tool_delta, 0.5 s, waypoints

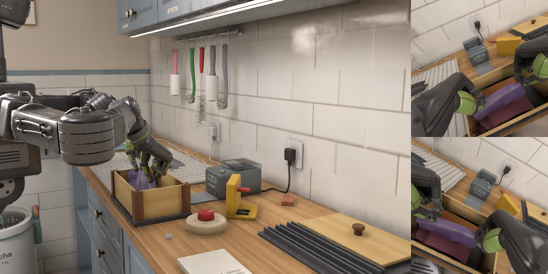R -150 303 1083, -19 97 16, 89 10 43, 0, tips 13 41 122, 17 55 124, 7 45 63, -10 43 56, -22 42 51. L -204 297 1191, 8 95 -32, -90 -7 -43, 0, tips 16 -37 125, 18 -51 125, 6 -45 63, -10 -43 56, -22 -42 51. Base. Camera 406, 0 17 99, 100 1 0

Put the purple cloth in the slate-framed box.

R498511508494499499500t504511496i502489496m500500501r500500500l500500500 L498491506507501502500t501479492i502519491m500500500r500500500l501501501 B500500500
